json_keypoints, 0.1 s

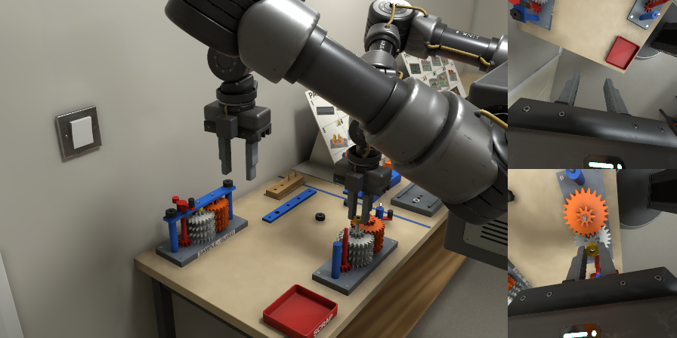R 366 2 930, 0 0 -100, -100 0 0, 21. L 487 253 1098, 0 0 -100, -98 -18 0, 41. Base. Camera -69 867 1487, 58 -69 -42, -77 -64 -2
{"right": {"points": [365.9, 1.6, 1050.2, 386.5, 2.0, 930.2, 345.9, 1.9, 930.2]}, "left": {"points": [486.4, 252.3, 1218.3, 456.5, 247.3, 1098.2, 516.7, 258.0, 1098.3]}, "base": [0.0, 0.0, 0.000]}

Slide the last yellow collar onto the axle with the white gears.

{"right": {"points": [365.9, 1.6, 1042.1, 376.3, 2.1, 922.1, 356.3, 2.1, 922.0]}, "left": {"points": [486.9, 252.1, 1218.2, 456.6, 247.0, 1098.2, 517.4, 257.8, 1098.3]}}
